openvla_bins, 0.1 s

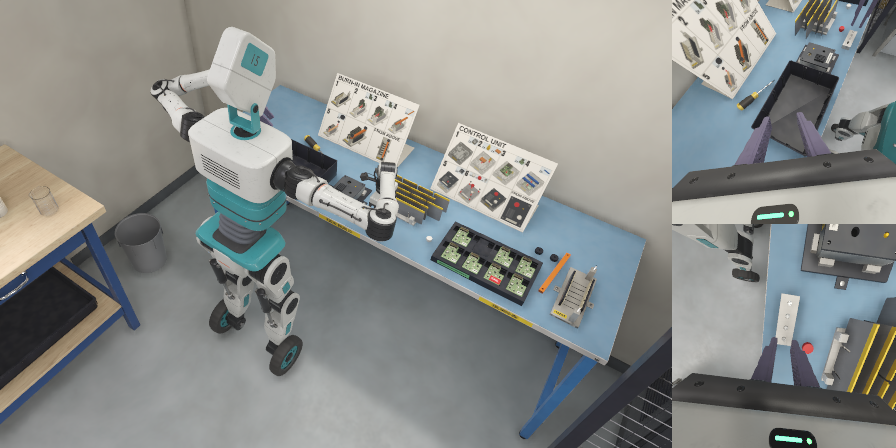R 170 -14 1962, -4 67 74, 57 -59 57, 25. L -271 -423 2059, 55 56 62, 0 74 -67, 48. Base. Camera 1505, 4 -67 -74

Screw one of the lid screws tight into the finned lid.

127 131 131 128 128 128 49 128 128 128 128 128 128 95 128 128 128
